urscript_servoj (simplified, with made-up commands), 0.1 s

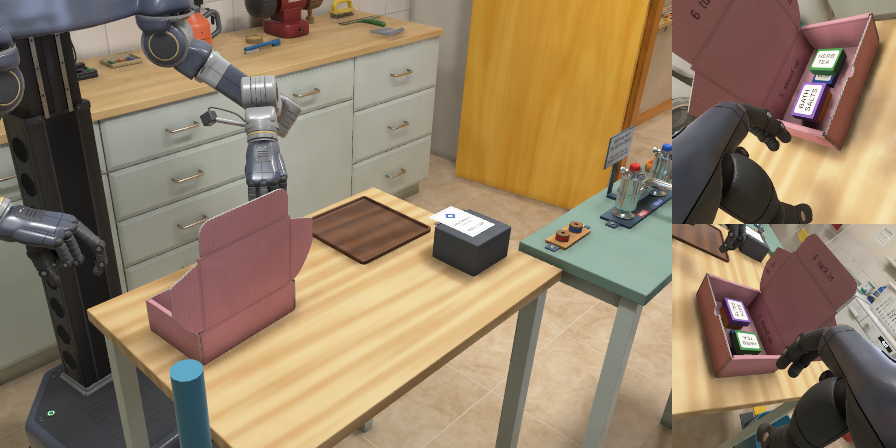R joints 82 45 -56 104 84 -87 -42, 438 -302 163, 18 19 -97, 67 70 26, 57, tips 15 10 124, 24 83 125, 6 83 125, -10 40 66, -21 39 60. L joints 40 54 -70 105 53 -78 6, 480 70 128, 0 0 -100, -72 70 0, 64, tips 15 -7 124, 24 -86 126, 6 -86 126, -10 -40 66, -21 -39 59. Torso joints 559. Base. Camera 1306 -755 741, -53 69 -48, 79 61 1
right: servoj([1.4317, 0.7775, -0.9765, 1.8134, 1.4585, -1.5209, -0.7353])
right: rq_move(103)
right: set_thumb([0.015, 0.010, 0.124])
right: set_index([0.024, 0.083, 0.125])
right: set_middle([0.006, 0.083, 0.125])
right: set_ring([-0.010, 0.040, 0.066])
right: set_little([-0.021, 0.039, 0.060])
left: servoj([0.7003, 0.9457, -1.2148, 1.8363, 0.9230, -1.3641, 0.1038])
left: rq_move(84)
left: set_thumb([0.015, -0.007, 0.124])
left: set_index([0.024, -0.086, 0.126])
left: set_middle([0.006, -0.086, 0.126])
left: set_ring([-0.010, -0.040, 0.066])
left: set_little([-0.021, -0.039, 0.059])
set_torso([0.559])
set_base([0.000, 0.000, 0.0000])

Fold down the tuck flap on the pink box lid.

right: servoj([1.4382, 0.7752, -0.9751, 1.8168, 1.4616, -1.5245, -0.7381])
right: rq_move(104)
right: set_index([0.024, 0.084, 0.125])
right: set_middle([0.007, 0.083, 0.125])
right: set_ring([-0.010, 0.040, 0.067])
left: servoj([0.6995, 0.9460, -1.2157, 1.8439, 0.9197, -1.3675, 0.1104])
left: rq_move(85)
left: set_ring([-0.010, -0.040, 0.065])
left: set_little([-0.021, -0.039, 0.060])
set_base([-0.006, -0.001, -0.0373])
